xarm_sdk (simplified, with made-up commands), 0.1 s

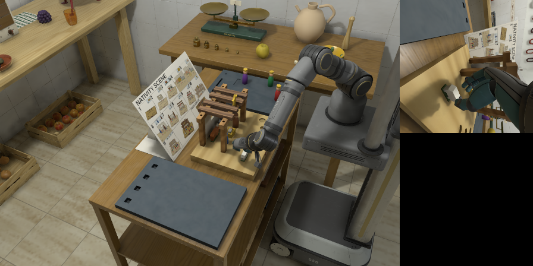R 366 319 84, 0 -51 -86, 100 0 0, 28, tips 12 19 104, 18 59 105, 3 59 105. Base. Camera 38 1237 1052, 37 -65 -67, -89 -46 -5
arm.set_servo_cartesian([366.4, 319.2, 84.2, 179.7, 31.0, 89.6])
arm.set_gripper_position(294)
arm.move_thumb(12.5, 18.8, 104.5)
arm.move_index(18.0, 59.4, 105.3)
arm.move_middle(3.3, 59.2, 105.3)
base.move(0.0, 0.0, 0.0)

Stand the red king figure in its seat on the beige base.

arm.set_servo_cartesian([367.0, 319.3, 87.0, 179.7, 31.1, 89.6])
arm.set_gripper_position(295)
arm.move_thumb(12.8, 18.5, 104.1)
arm.move_index(18.0, 60.0, 105.3)
arm.move_middle(3.4, 59.3, 105.3)
base.move(0.0, -0.1, 0.0)
